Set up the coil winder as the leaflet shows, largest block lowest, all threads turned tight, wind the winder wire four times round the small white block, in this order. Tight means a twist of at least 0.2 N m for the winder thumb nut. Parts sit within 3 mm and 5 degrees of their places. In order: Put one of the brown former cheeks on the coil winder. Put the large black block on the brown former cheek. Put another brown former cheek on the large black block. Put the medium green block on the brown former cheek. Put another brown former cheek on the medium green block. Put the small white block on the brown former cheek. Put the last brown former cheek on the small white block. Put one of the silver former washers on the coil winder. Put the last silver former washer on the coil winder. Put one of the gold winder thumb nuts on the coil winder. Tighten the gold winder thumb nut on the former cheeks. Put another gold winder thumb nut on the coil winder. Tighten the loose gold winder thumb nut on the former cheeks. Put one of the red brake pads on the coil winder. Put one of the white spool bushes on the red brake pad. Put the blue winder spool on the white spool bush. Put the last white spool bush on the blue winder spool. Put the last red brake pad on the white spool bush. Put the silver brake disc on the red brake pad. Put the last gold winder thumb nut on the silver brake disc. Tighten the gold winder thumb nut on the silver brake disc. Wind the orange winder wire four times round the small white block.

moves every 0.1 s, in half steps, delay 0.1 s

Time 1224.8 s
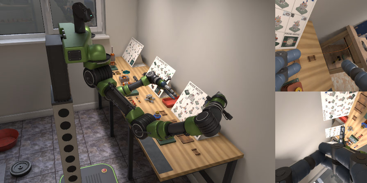C528 R589628478518534592441579483000t500497644i512505646m488505646e512665475 L569693606572547449488437424060t500539646i512462647m488462647e451711641

L494506523
hold
L496500505503500501500
hold
hold
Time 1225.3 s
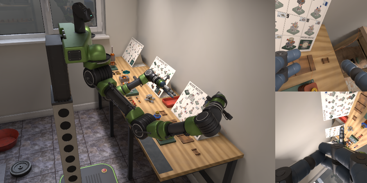C528 R589628478518534592441579483000t500497644i512505646m488505646e512665475 L569695611574553459492445417060t500539646i512462647m488462647e450712642

hold
hold
hold
hold
hold
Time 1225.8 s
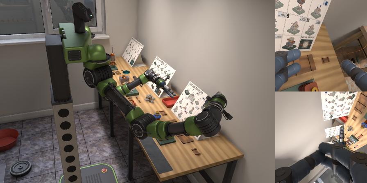C528 R589628478518534592441579483000t500497644i512505646m488505646e512665475 L568695611574553459492446416060t500539646i512462647m488462647e450712642

hold
hold
hold
hold
hold
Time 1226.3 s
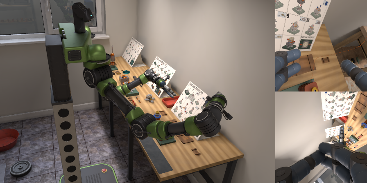C528 R589628478518534592441579483000t500497644i512505646m488505646e512665475 L569695611574553458492446416060t500539646i512462647m488462647e450712642

hold
hold
hold
hold
hold
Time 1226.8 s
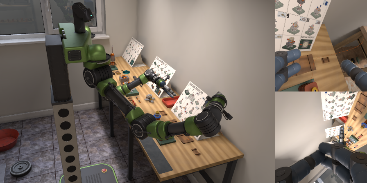C528 R589628478518534592441579483000t500497644i512505646m488505646e512665475 L569695611574553458492446416060t500539646i512462647m488462647e450712642

hold
hold
hold
hold
hold
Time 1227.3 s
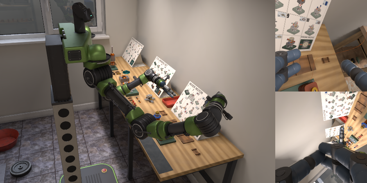C528 R589628478518534592441579483000t500497644i512505646m488505646e512665475 L569695611574553458492446416060t500539646i512462647m488462647e450712642

hold
hold
hold
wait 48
L492508489499496507500
L486518473498492514500
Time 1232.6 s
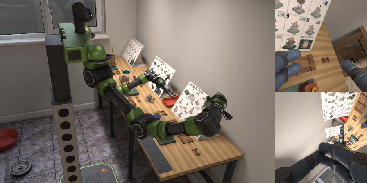C528 R589628478518534592441579483000t500497644i512505646m488505646e512665475 L569695611574553458492446416060t500539646i512462647m488462647e450712642

L479534455498486526500
L471544441497482533500
L466552432495480539500
L464556426495478541500
L465562428495478543500
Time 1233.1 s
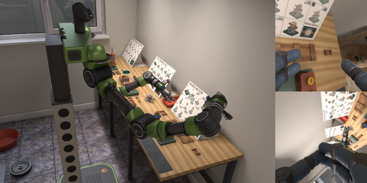C528 R589628478518534592441579483000t500497644i512505646m488505646e512665475 L565702603567565464509445417060t500539646i512462647m488462647e447713638

L468562431496478540500
L473562440497482533500
L478562449499488523500
L482566457
L484572461
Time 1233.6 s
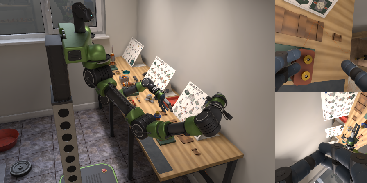C528 R589628478518534592441579483000t500497644i512505646m488505646e512665475 L559715589553580471534448422060t500539646i512462647m488462647e444714632

L487574466
L488574468
L491568473
L492556477
L494536485
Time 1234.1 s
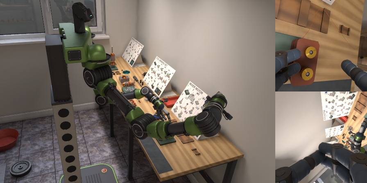C528 R589628478518534592441579483000t500497644i512505646m488505646e512665475 L556730582551581471536449422060t500539646i512462647m488462647e440715631

hold
hold
hold
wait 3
L498500501
L501500502
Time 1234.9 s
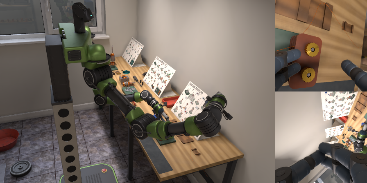C528 R589628478518534592441579483000t500497644i512505646m488505646e512665475 L556735580551581471536449422060t500539646i512462647m488462647e438716631

hold
hold
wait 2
L500504496
L503512492500498500500
L503518489
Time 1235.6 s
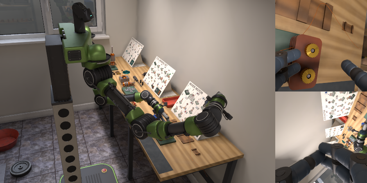C528 R589628478518534592441579483000t500497644i512505646m488505646e512665475 L556735580551581471536449422060t500539646i512462647m488462647e439716631

L503520489
L503518492
L502514495
hold
L498504501
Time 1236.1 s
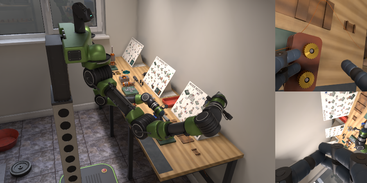C528 R589628478518534592441579483000t500497644i512505646m488505646e512665475 L558739578551581472537449422060t500539646i512462647m488462647e439715630

hold
hold
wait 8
L498500501
hold
L498502501
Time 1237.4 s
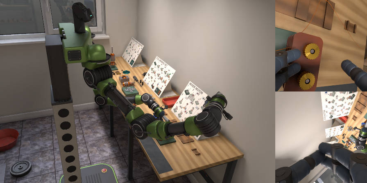C528 R589628478518534592441579483000t500497644i512505646m488505646e512665475 L558740578551581472537449422060t500539646i512462647m488462647e439715630

L498502501
L498502501
L498504501
hold
Rt500499500
L497500499
L496500502
Lm500498501
Rt500501500 L496502505
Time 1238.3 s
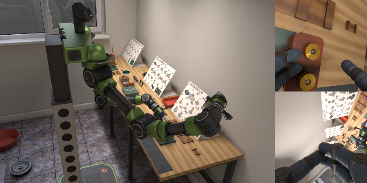C528 R589628478518534592441579483000t500497644i512505646m488505646e512665475 L558741578551581472537450422060t500539646i512462647m488463646e439715630

Lm500497501
L496500505
L497500506m500495501
L495500507m500494500
hold
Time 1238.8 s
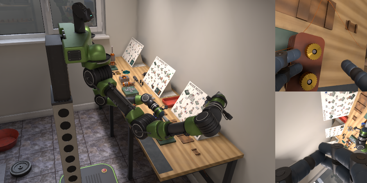C528 R589628478518534592441579483000t500497644i512505646m488505646e512665475 L557741578551581472537449422059t500539646i512462647m488465647e439716630

L495502507m500493500
hold
L497502506
L497500506m500493501
L495502507m500492501
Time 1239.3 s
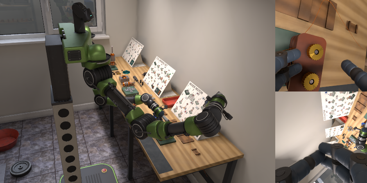C528 R589628478518534592441579483000t500497644i512505646m488505646e512665475 L557741579551581472537449422059t500539646i512462647m488464646e439716631

hold
L494502505
L496502505m500492501
Lm500491501
hold
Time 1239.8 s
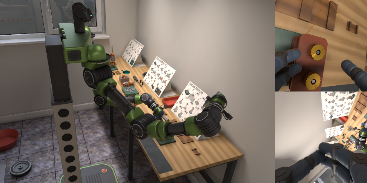C528 R589628478518534592441579483000t500497644i512505646m488505646e512665475 L557741580552581472537449422060t500539646i512462647m488463647e438716631

hold
Lm500491500
Lm500490500
hold
L496502505
hold
L494502505m500491501
L494502505
hold
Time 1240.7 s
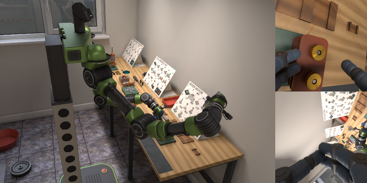C528 R589628478518534592441579483000t500497644i512505646m488505646e512665475 L557740581552581472537449422060t500539646i512462647m488462646e438716631

L496502505m500493501
L497498504m500504500
L496498505m500507499
L496500505m500507499
L496502505
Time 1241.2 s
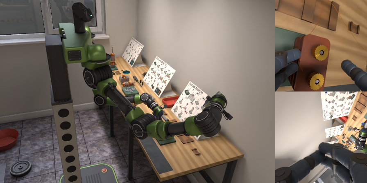C528 R589628478518534592441579483000t500497644i512505646m488505646e512665475 L556741581551581472537449422062t500539646i512462647m488459647e437716631

hold
hold
hold
L496490502
L498482501
L499480494
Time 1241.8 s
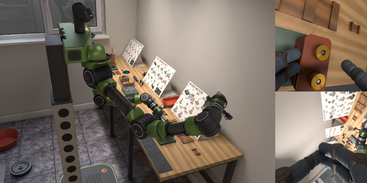C528 R589628478518534592441579483000t500497644i512505646m488505646e512665475 L556741582551581472537449422061t500539646i512462647m488461646e437716632

L502484483498502501500
L503492476
L504498473
L500502479500500500500
L501506488
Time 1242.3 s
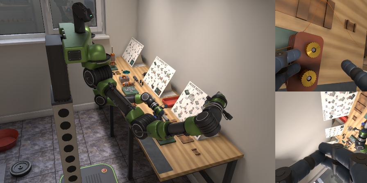C528 R589628478518534592441579483000t500497644i512505646m488505646e512665475 L557739578551581471537449422061t500539646i512462647m488461646e439716631

hold
hold
L497500499
hold
hold
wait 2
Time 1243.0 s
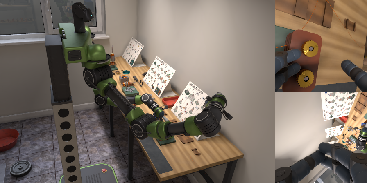C528 R589628478518534592441579483000t500497644i512505646m488505646e512665475 L557740577551581471537449422061t500539646i512462647m488461646e439715630

L498500501
L498502501
L498504501
hold
L496504502
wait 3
Lm500498501
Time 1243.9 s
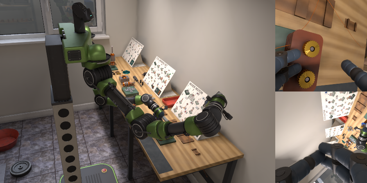C528 R589628478518534592441579483000t500497644i512505646m488505646e512665475 L557741577551581471537449422059t500539646i512462647m488464646e439716630

L496502502
Lm500497501
L496502505m500497501
Lm500496501
L494502505m500495501
hold
L494502505m500494501
Lm500493501
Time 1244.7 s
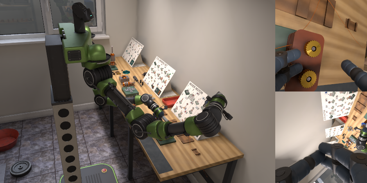C528 R589628478518534592441579483000t500497644i512505646m488505646e512665475 L557741578551581471537449422059t500539646i512462647m488465646e439716630

L494502505m500492501
hold
L494504505m500492501
L494504505m500491501
L494504505
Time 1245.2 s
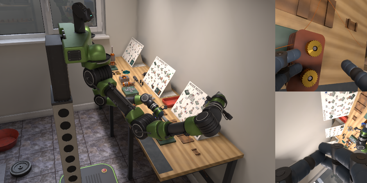C528 R589628478518534592441579483000t500497644i512505646m488505646e512665475 L556741578551581471537449422059t500539646i512462647m488464647e438716630

L494504505m500490501
L494504505
Rt500501500 L494504505m500489501
L494504505
L494504505
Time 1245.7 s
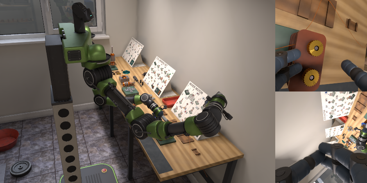C528 R589628478518534592441579483000t500497644i512505646m488505646e512665475 L556741579551581471537449422059t500539646i512462647m488464647e438716631

L494504505m500488500
L494504505
L494502505
L495504507m500488500
L494504505
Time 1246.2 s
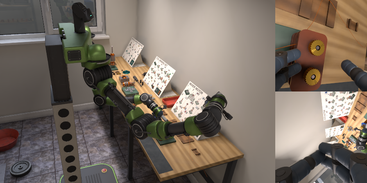C528 R589628478518534592441579483000t500497644i512505646m488505646e512665475 L555741579551581471537449422060t500539646i512462647m488463646e437716631

hold
L496504505m500488501
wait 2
L496504502
hold
L496504502
hold
L496504505
L496502505
L494502505
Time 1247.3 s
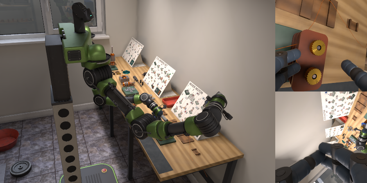C528 R589628478518534592441579483000t500497644i512505646m488505646e512665475 L555740580551581471537449422061t500539646i512462647m488462647e437716631

L494502505
L494502505m500490500
L496498505m500502500
L496498505m500509499
L494500505
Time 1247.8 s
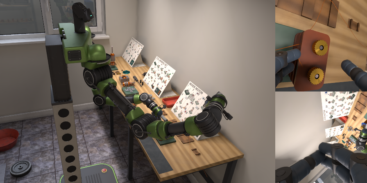C528 R589628479518534592441579483000t500497644i512505646m488505646e512665475 L554741581551581471537449422065t500539646i512462647m488452647e436717631

L494502505m500506500
Lm500503500
L496502505
L496502505
hold
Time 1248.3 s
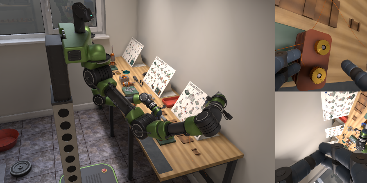C528 R589628478518534592441579483000t500497644i512505646m488505646e512665475 L554741581551581471537449422061t500539646i512462647m488462647e435717632

hold
hold
L497480504
L497462504
L497452506504498503500
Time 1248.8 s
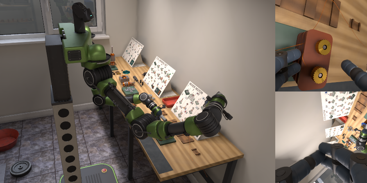C528 R589628478518534592441579483000t500497644i512505646m488505646e512665475 L554740582551581471537449422060t500539646i512462647m488462647e435717632

L496454505506498508500
L497464504513498516500
L496472502517496525500
L498476501524496533500
L498480501526494536500
